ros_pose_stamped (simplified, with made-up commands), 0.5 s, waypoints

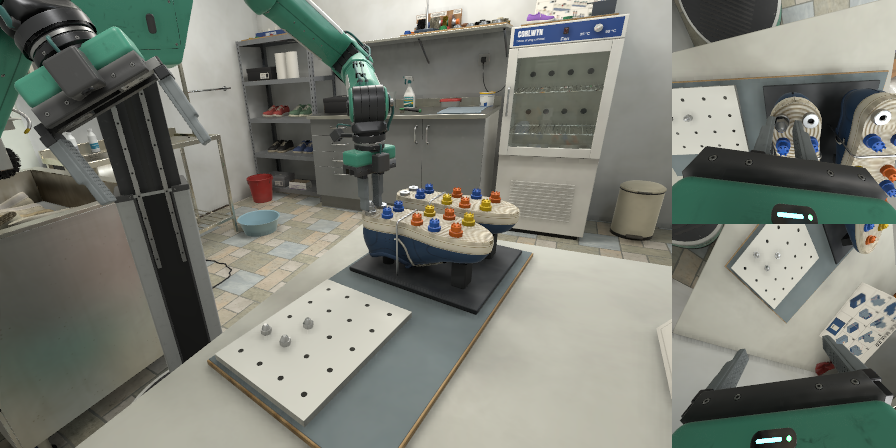R 517 13 365, 31 36 -88, 14 90 42, 110. L 314 423 172, 0 0 -100, -14 99 0, 27. Base. Camera 952 9 439, -82 42 -38, 48 88 -7
right_pose: {position: {x: 0.5168, y: 0.0126, z: 0.3655}, orientation: {x: 0.104, y: 0.964, z: 0.202, w: 0.138}}
right_gripper: {position: 0.1100}
left_pose: {position: {x: 0.3139, y: 0.4230, z: 0.1723}, orientation: {x: 0.071, y: -0.997, z: 0.000, w: 0.002}}
left_gripper: {position: 0.0267}
base: {forward: 0.0000, left: 0.0000, turn_left: 0.000}

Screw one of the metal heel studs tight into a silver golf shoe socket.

right_pose: {position: {x: 0.5171, y: 0.0127, z: 0.3653}, orientation: {x: 0.104, y: 0.964, z: 0.201, w: 0.138}}
left_pose: {position: {x: 0.3152, y: 0.4209, z: 0.1724}, orientation: {x: 0.564, y: -0.826, z: -0.001, w: 0.002}}
base: {forward: 0.0000, left: 0.0001, turn_left: 0.001}
